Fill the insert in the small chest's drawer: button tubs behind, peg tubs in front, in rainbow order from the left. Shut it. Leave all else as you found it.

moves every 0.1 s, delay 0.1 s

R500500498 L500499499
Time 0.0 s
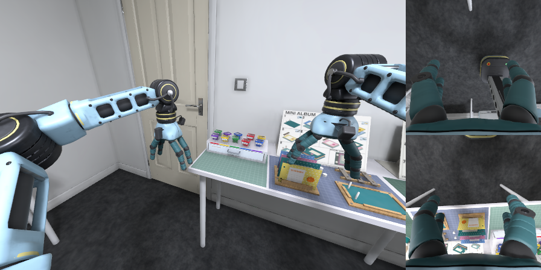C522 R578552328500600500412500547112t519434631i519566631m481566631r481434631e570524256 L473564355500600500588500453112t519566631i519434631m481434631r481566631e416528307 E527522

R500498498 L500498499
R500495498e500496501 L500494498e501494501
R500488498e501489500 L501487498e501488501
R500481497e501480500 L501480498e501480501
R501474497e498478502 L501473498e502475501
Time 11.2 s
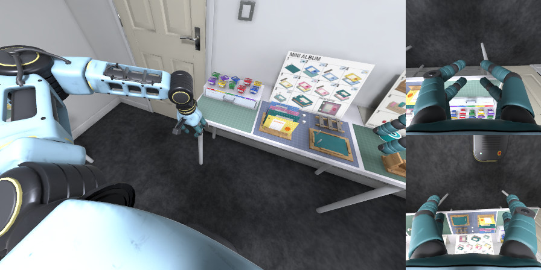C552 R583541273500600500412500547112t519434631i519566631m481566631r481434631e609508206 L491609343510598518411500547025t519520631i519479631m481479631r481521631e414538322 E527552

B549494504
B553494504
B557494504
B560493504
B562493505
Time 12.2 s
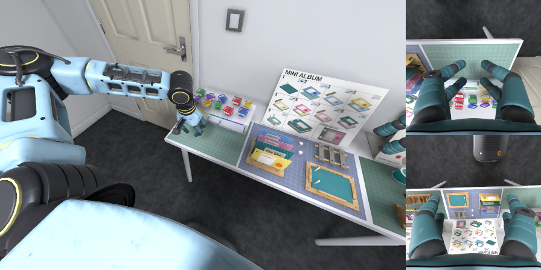C552 R583541272500600500412500547112t519434631i519566631m481566631r481434631e609508206 L491609343510598518411500547025t519520631i519479631m481479631r481521631e414538322 E527552

B557493505
B553494504
B549495503
B544495503
B538495503
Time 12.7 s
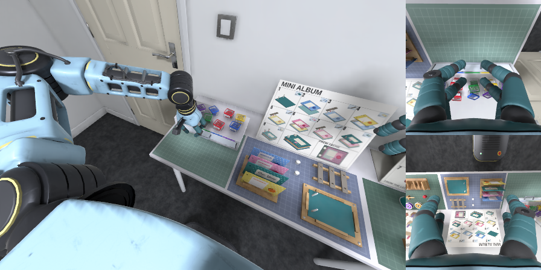C552 R583541272500600500412500547112t519434631i519566631m481566631r481434631e607508202 L491609343509598518411500547025t519520631i519479631m481479631r481521631e412538319 E527552

B532496503
B526497502
B520498501
B512499501
B505499501
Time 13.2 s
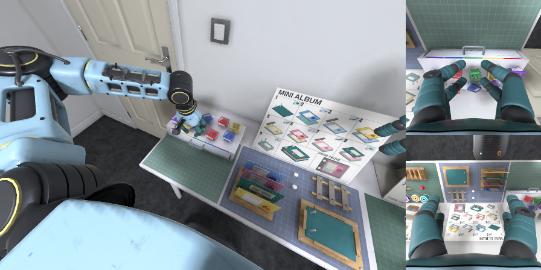C552 R583541272500600500412500547112t519434631i519566631m481566631r481434631e607508202 L491609343510598518411500547025t519520631i519479631m481479631r481521631e411538319 E527552

hold
hold
hold
hold
L499510499t500495500i500505500m500505500r500495500
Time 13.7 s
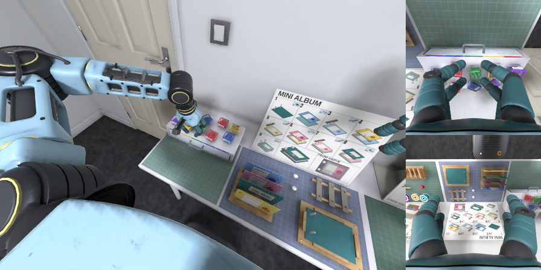C552 R583541272500600500412500547112t519434631i519566631m481566631r481434631e607508204 L491608343510598518411500547025t519520631i519479631m481479631r481521631e412538320 E527552

L498520496
L496535492t500494500i500505500m500505500r500495500
L495546491500501500500t500494500i500505500m500505500r500495500
L495555492t500495500i500505500m500505500r500495500e505524506
L496558494t500496500i500505500m500505500r500495500e507525507
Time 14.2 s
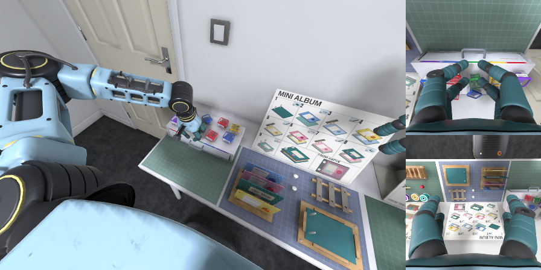C552 R583541272500600500412500547112t519434631i519566631m481566631r481434631e607508203 L490617342509598518412500547013t519514631i519485631m481485631r481515631e413541320 E527552

L498555497t500494497i500510496m500510496r500490496e510522508
L500549500t500499500i500501500m500501500r500499500e513518509
L501539502501501499500i500501500m500501500r500499500e512515507
Re500501501 L501529502e508516504
L499517498499500500500i500499501m500499501r500501501e503514501
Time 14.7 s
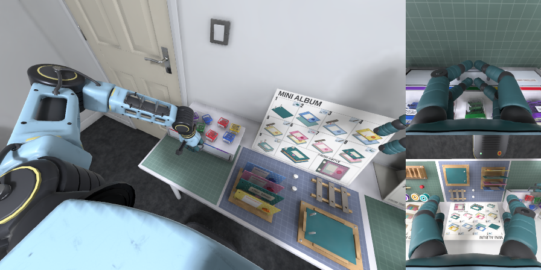C552 R583541272500600500412500547112t519434631i519566631m481566631r481434631e607508203 L490639341509598518412500547003t519510631i519491630m481491630r481509630e417550324 E527552

L496508492497500501500e498508499
L491502483495500503500e496502498
L487499474492500504500
L482497465489500506500
L479497460487500507500
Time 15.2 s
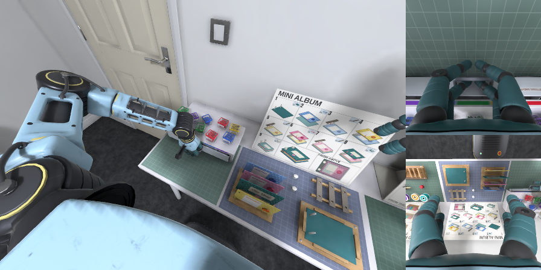C552 R583541272500600500412500547112t519434631i519566631m481566631r481434631e607508203 L488642338507599514412500548004t519510631i519490631m481490631r481510631e416552323 E527552

L477497456486500507500
L477497456485500508500
L478497457486500507500
L480497461487500507500
L483497466488500506500
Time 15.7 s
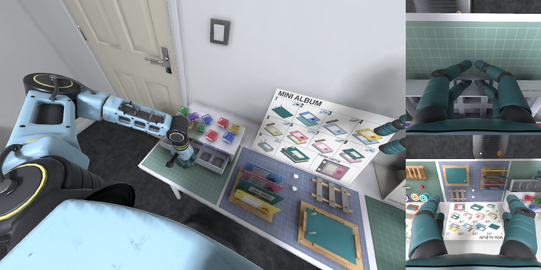C552 R583541272500600500412500547112t519434631i519566631m481566631r481434631e607508203 L479641321498600496412500547004t519510631i519490631m481490631r481510631e412552320 E527552

L486498471490500505500e496498498
L489498477492500504500
L491498483494500503500
L494499489
hold
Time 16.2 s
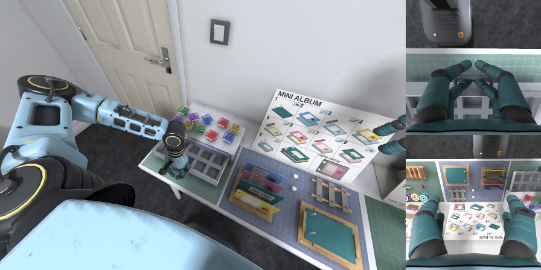C552 R583541272500600500412500547112t519434631i519566631m481566631r481434631e607508203 L473641310491598483412500547004t519510631i519490631m481490631r481510631e410553319 E527552

Lm500501500
hold
hold
L500487499
L503474503t500506500i500495500m500494500r500505500
L515461516504500498500t500517500i500483500m500480499r500520499
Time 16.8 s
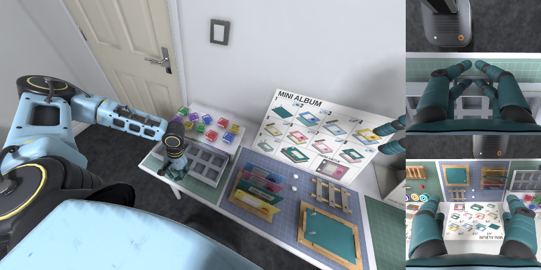C552 R583541272500600500412500547112t519434631i519566631m481566631r481434631e607508203 L472640309490598482412500547004t519510631i519490631m481490631r481510631e409553318 E527552

L528456531507500497500t500522500i500478500m500475499r500524499
L541456546511500495500m500481500r500518500
L549458554512501494500m500490500e532480519
L553465559512501494500m500497500e539482521
L555471562510502495500e544482521
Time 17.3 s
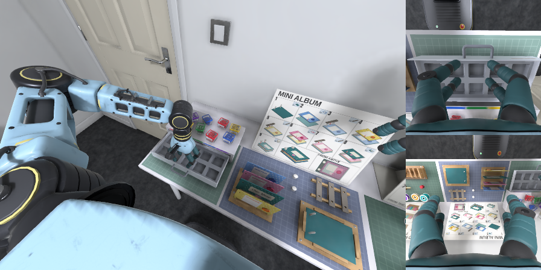C552 R583541273500600500412500547112t519434631i519566631m481566631r481434631e607508203 L483625322495599490412500547047t519532631i519469631m481468631r481532631e413547321 E527552

L557480564507503496500
L558488565505504497500
L559495566503505498500
L559498565502505499500
L554500560501505499500e571509508
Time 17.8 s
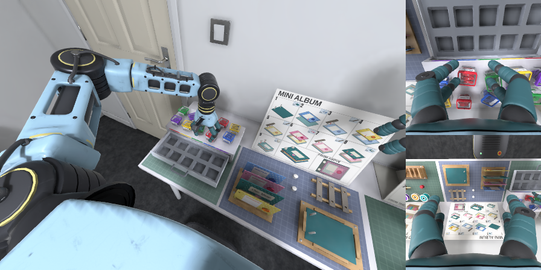C552 R583541272500600500412500547112t519434631i519566631m481566631r481434631e607508203 L508617349499600499414500552050t519533631i519467631m481467631r481533631e440544330 E527552

L547501552501504499500e565510502
L537501541502504498500
L526500530
L515500518
hold
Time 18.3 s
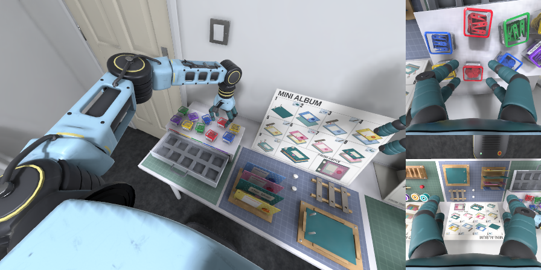C552 R583541272500600500412500547112t519434631i519566631m481566631r481434631e607508203 L524617366499600498417500556050t519533631i519467631m481467631r481533631e458547330 E527552

hold
L500500500501500500500
hold
L499500499
hold
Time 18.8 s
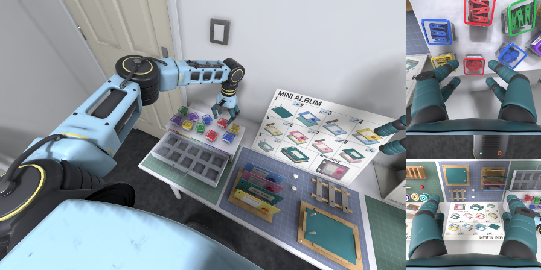C552 R583541272500600500412500547112t519434631i519566631m481566631r481434631e607508203 L526617368500600500417500556050t519533631i519467631m481467631r481533631e461548330 E527552

hold
L498500500
hold
L498500500
hold
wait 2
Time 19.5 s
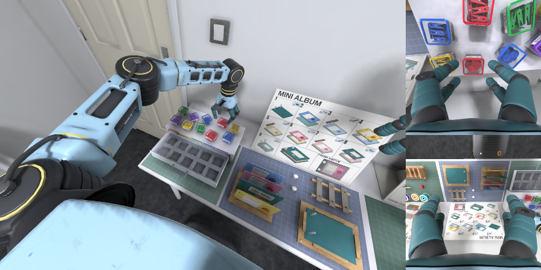C552 R583541272500600500412500547112t519434631i519566631m481566631r481434631e607508203 L526617369500600500417500556050t519533631i519467631m481467631r481533631e461548330 E527552

L499507500
L499515500500501500500
L499520500
L499519500t500495500i500505500m500505500r500495500
L499514500
Lt500495500i500505500m500505500r500495500
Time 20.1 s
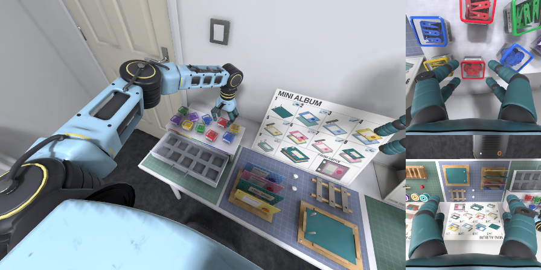C552 R583541272500600500412500547112t519434631i519566631m481566631r481434631e607508203 L526623369500600500418500557046t519531631i519469631m481469631r481531631e462551330 E527552

Lt500495500i500505500m500505500r500495500
Lt500496499i500506499m500505499r500495499
Lt500492498i500513497m500512497r500487497
Lt500487496i500521494m500520494r500480494
Lt500487496i500521494m500520494r500480494
L499498499
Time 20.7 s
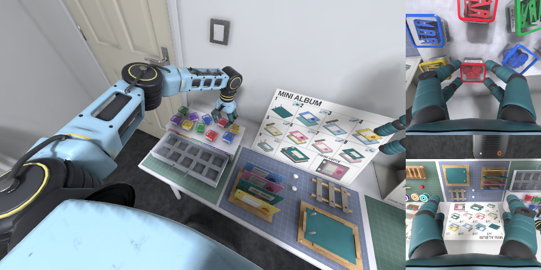C552 R583541272500600500412500547112t519434631i519566631m481566631r481434631e607508203 L526624369500600500418500557039t519527631i519472631m481472631r481527631e462552330 E527552

L499488499
L497476498
L486463496e482477502
L470457493500499500500e465474503
L450466488500498500500e444476501
L432479484500497500500
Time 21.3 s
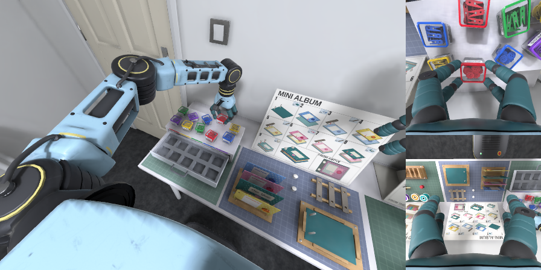C552 R583541272500600500412500547112t519434631i519566631m481566631r481434631e607508203 L522616368500600500418500557039t519527630i519472631m481472631r481527631e457546330 E527552

L421491482499496500500
L416497481499496500500
L416499480499496501500
L416499479499496501500
L416500479499495501500e429506463
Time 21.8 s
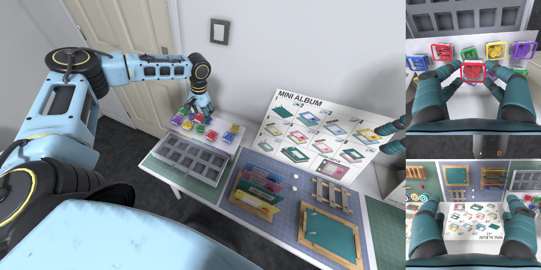C552 R583541272500600500412500547112t519434631i519566631m481566631r481434631e607508203 L494610363501600501415500553039t519527630i519472631m481472631r481527631e427542327 E527552

L418505480499495501500e435509459
L431523483
L447542486
L468555491499499501500
L484557495
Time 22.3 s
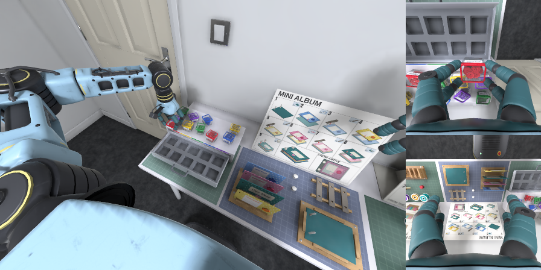C552 R583541272500600500412500547112t519434631i519566631m481566631r481434631e608508203 L464618357500600501412500548039t519527630i519472631m481472631r481527631e402548313 E527552

L494547497
L498535498
L499521498
hold
hold
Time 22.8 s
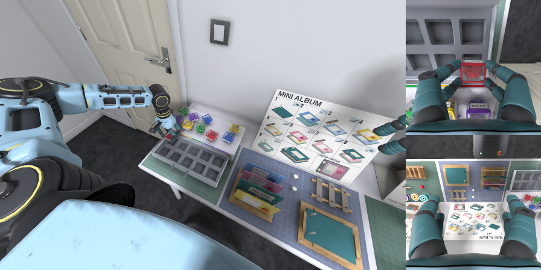C552 R583541272500600500412500547112t519434631i519566631m481566631r481434631e607508203 L461634356500600500412500548039t519527630i519472631m481472631r481527631e403551314 E527552

hold
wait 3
L501499499
L502498499
hold
hold
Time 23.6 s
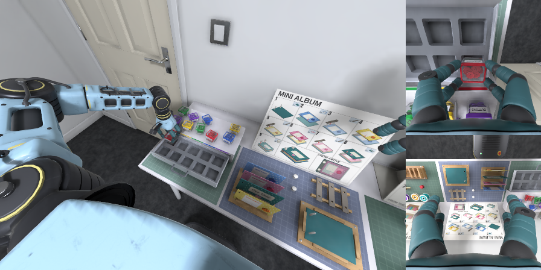C552 R583541272500600500412500547112t519434631i519566631m481566631r481434631e607508203 L461635356500600500412500548039t519527630i519472631m481472631r481527631e404551314 E527552

hold
hold
L500505499500499500500
L500510500500498500500
L500514500500497500500
L500513500t500491498i500516495m500515496r500486496
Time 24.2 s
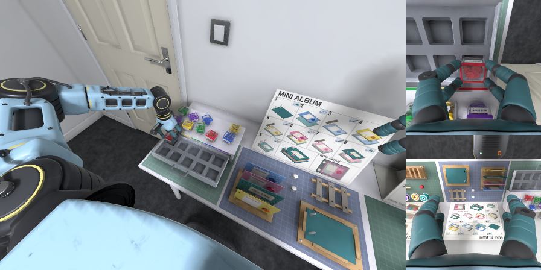C552 R583541272500600500412500547112t519434631i519566631m481566631r481434631e607508203 L462636356500600500412500547039t519527630i519472631m481472631r481527631e404552315 E527552

L499509499500498500500t500497499i500505499m500505499r500495499
Lt500501500i500499500m500499500r500501500
Lt500503500i500497500m500497500r500503500
L500500499i500497500m500497500
Lr500502500
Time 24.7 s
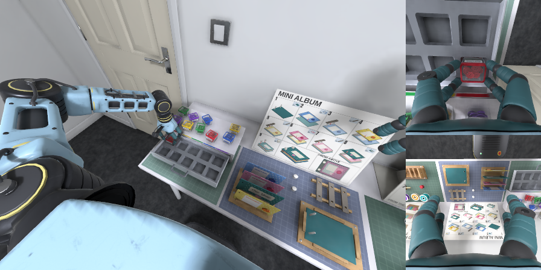C552 R583541272500600500412500547112t519434631i519566631m481566631r481434631e607508203 L461639356500600500411500545043t519529631i519470631m481470631r481529631e405552315 E527552

L500498499m500499500
L500489499t500501500r500502500
L500476499t500502500i500499500m500499500r500503500
Re500500500 L502457500e494489495
L507443502i500499500m500498500
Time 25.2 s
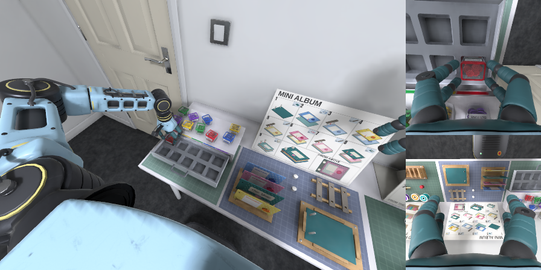C552 R583541272500600500412500547112t519434631i519566631m481566631r481434631e607508203 L461637356500600500411500545047t519531630i519468631m481469631r481531631e404552315 E527552

L523444509500499500500
L538454516500498500500
L549471521500497500500
L550485521500497500500
L542494517
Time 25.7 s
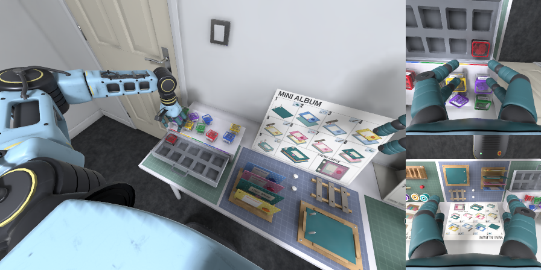C552 R583541273500600500412500547112t519434631i519566631m481566631r481434631e607508203 L471619360500600500410500543048t519532630i519468631m481467631r481533631e409547318 E527552

L532498512t500501500
L519499506500499499500e520495510
Le511495505
hold
hold
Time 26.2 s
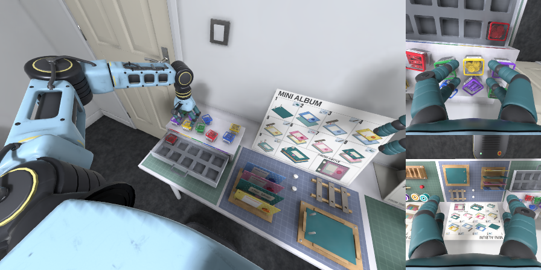C552 R583541272500600500412500547112t519434631i519566631m481566631r481434631e607508203 L483617365500600500409500541049t519533630i519468631m481467631r481533631e420544325 E527552

hold
hold
L500507500
L499515500
L499520501
L499520500501501500500
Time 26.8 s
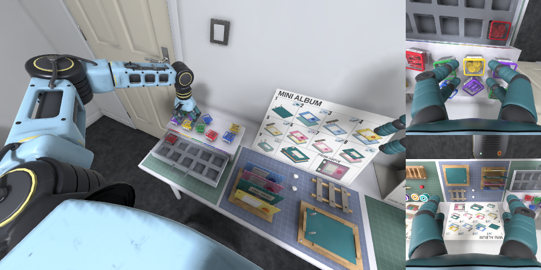C552 R583541272500600500412500547112t519434631i519566631m481566631r481434631e607508203 L483619365500600500409500541049t519533630i519468631m481467631r481533631e421545325 E527552

L499513500
hold
L499502499
L500500499500500500500t500496500i500505500m500505500r500495500
L500500499
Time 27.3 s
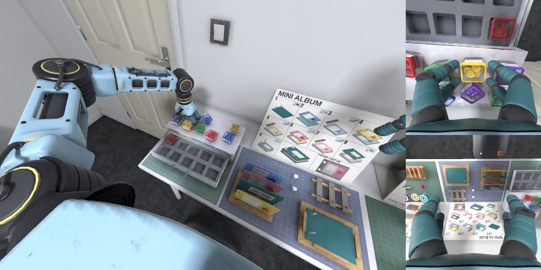C552 R583541272500600500412500547112t519434631i519566631m481566631r481434631e607508203 L483624366500600500409500542049t519533630i519468631m481467631r481533631e421547325 E527552

Lt500496500i500505500
Lt500496500i500505500m500505500r500495500
Lt500499501i500503500m500502500r500497500
Lt500494499i500511498m500510498r500489498
Lt500489497i500518495m500517495r500482495
Lt500487497i500521494m500520495r500480494
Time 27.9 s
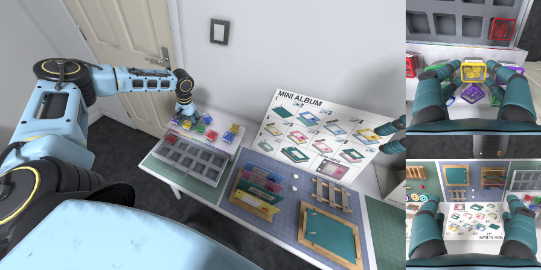C552 R583541272500600500412500547112t519434631i519566631m481566631r481434631e607508203 L483624366500600500409500542041t519529631i519471631m481472631r481529631e421547325 E527552

L500498499m500519495
L500489499
L498479495
L492474480500502500500
L485477462500504500500
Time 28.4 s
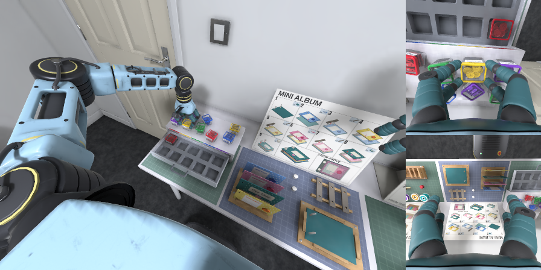C552 R583541272500600500412500547112t519434631i519566631m481566631r481434631e607508203 L482620364500600500409500542039t519528631i519472631m481473631r481527631e419545324 E527552

L480497452500505500500
L480519451500505500500
L485537463
L492544478e497510498
L497540490499501501500
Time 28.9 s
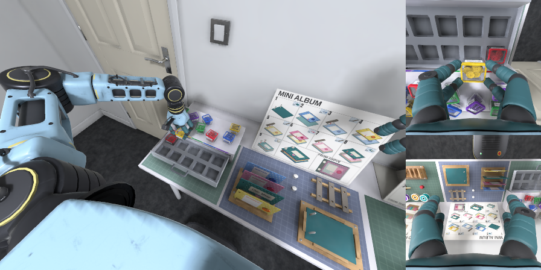C552 R583540272500600500412500547112t519434631i519566631m481566631r481434631e607508203 L476626350500600501412500547039t519528631i519472631m481473631r481527631e409548319 E527552

L499531496
L499519498
L499509498
hold
hold
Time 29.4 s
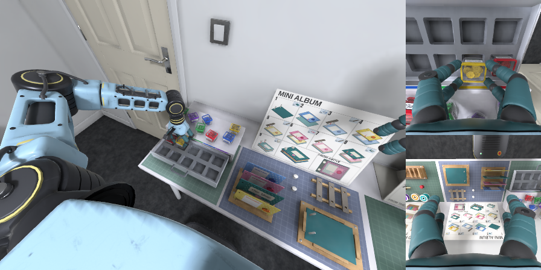C552 R583541272500600500412500547112t519434631i519566631m481566631r481434631e607508203 L475634348500600500412500547039t519528631i519472631m481473631r481527631e411550320 E527552

hold
L500505499500499500500
L500510499
L500513499500498500500
L500513499500498500500t499491498i500515496m500514497r500486497
Lt500497499i500505499m500505499r500495499
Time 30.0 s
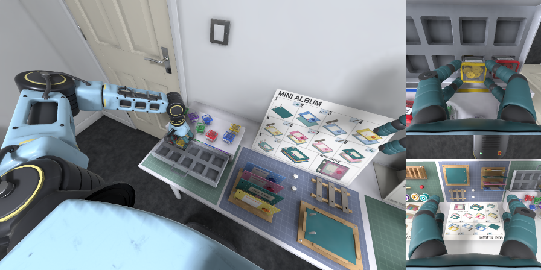C552 R583541272500600500412500547112t519434631i519566631m481566631r481434631e607508203 L476637348499600500411500546039t519528631i519472631m481473631r481527631e412551320 E527552

Lt500501500i500499500m500499500r500501500
L499501499t500503500i500497500m500497500r500503500
hold
hold
L500498499
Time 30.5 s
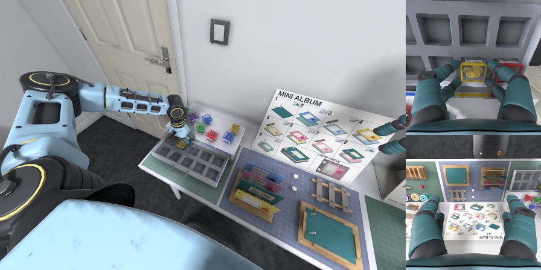C552 R583541272500600500412500547112t519434631i519566631m481566631r481434631e607508203 L475639348500600500411500545044t519530631i519470631m481470631r481530631e412551321 E527552

L500487499
L500473500t500502500i500498500m500498500r500502500
L500453504
L500440511i500498500m500498500r500502500
L500444532500502500500m500498500e504483502
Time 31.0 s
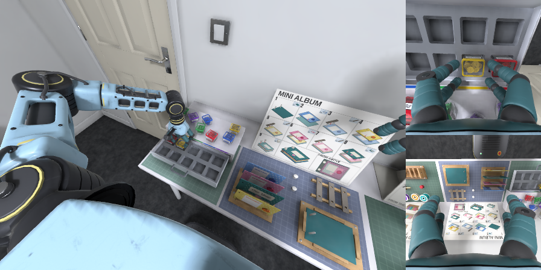C552 R583541272500600500412500547112t519434631i519566631m481566631r481434631e607508203 L475633349500600500411500545047t519532630i519468631m481469631r481531631e410550319 E527552

L500458554500504500500e518485511
L500476572500506500500r500501500
L500489579500506500500
L500495576500505500500
L499498567501505500500
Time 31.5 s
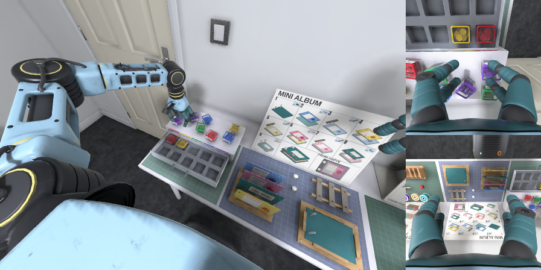C552 R583541272500600500412500547112t519434631i519566631m481566631r481434631e607508203 L476617372500600499414501551049t519533630i519467631m481467631r481532631e421545325 E527552

L500499552
L499500538502503500500
L500500522
hold
hold
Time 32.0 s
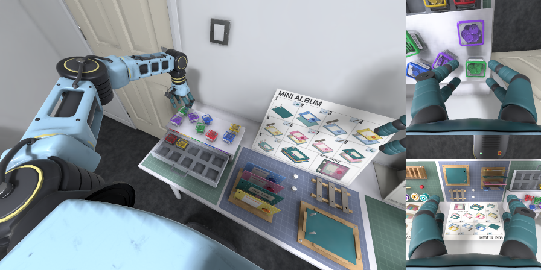C552 R583541272500600500412500547112t519434631i519566631m481566631r481434631e607508203 L476617389500600499416501554049t519533630i519467631m481467631r481533631e431547329 E527552

hold
hold
hold
L499507501
L499515502501501500500
L500520502e507508502
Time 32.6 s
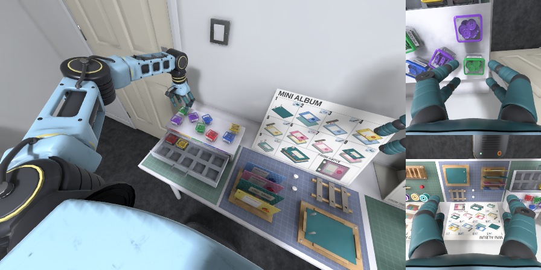C552 R583541272500600500412500547112t519434631i519566631m481566631r481434631e607508203 L476617391500600500416500554049t519533630i519467631m481467631r481533631e432548329 E527552

L500520500t500496500i500505500m500505500r500495500e507506503
L500514499
L500507498500500500500t500495500i500505500
Lt500499501i500505500m500505500r500495500
Lt500498500i500505499
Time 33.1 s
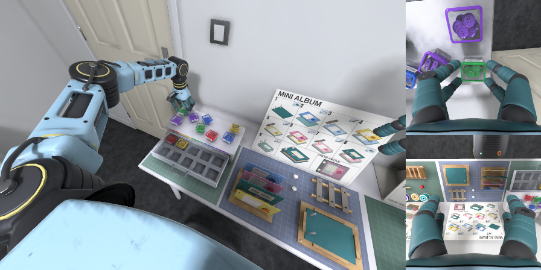C552 R583541272500600500412500547112t519434631i519566631m481566631r481434631e607508203 L476624391500600500417500555042t519529631i519471631m481471631r481529631e434550329 E527552

Lt500493499i500512497m500511498r500488498
Lt500487497i500519495m500518495r500481495
Lt500487496i500520494m500519494r500480494
L499498499
L499487499
L500474497t499488497
L503459487
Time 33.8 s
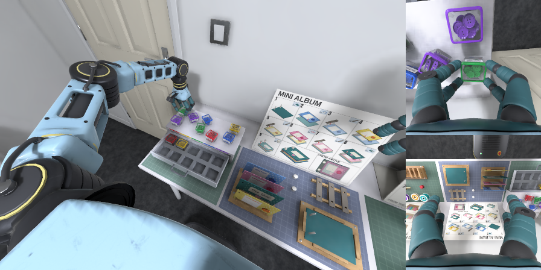C552 R583541272500600500412500547112t519434631i519566631m481566631r481434631e607508203 L476624391500600500417500555039t519528630i519473631m481473631r481527631e434550329 E527552

L507453473500499500500
L513462452500498500500
L518477434500497500500e468486487
L522490422499496500500e471490487
L523496416499496500500e476492488
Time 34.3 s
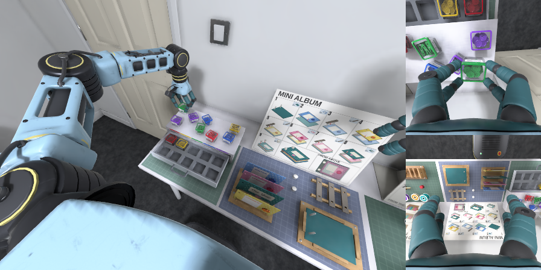C552 R583541272500600500412500547112t519434631i519566631m481566631r481434631e607508203 L479610380500600501416499554039t519528630i519473631m481473631r481527631e424543326 E527552

L523500414498495500500
L522505416498495500500
L518524430
L513545448
L508558468
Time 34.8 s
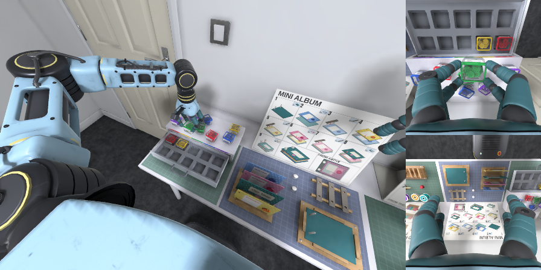C552 R583541272500600500412500547112t519434631i519566631m481566631r481434631e607508203 L488612347499600501412499548039t519528630i519473631m481473631r481527631e417543323 E527552

L504561483e510517507
L501551493
L500539497500500499500
L499523498
L499512498
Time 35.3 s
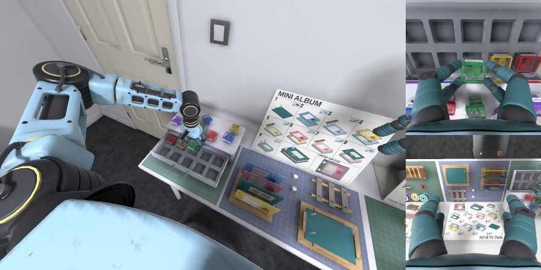C552 R583541272500600500412500547112t519434631i519566631m481566631r481434631e607508203 L489633341499600500412500548039t519528630i519473631m481473631r481527631e421549325 E527552

hold
hold
hold
hold
L500505499500498500500
L500509500500497500500
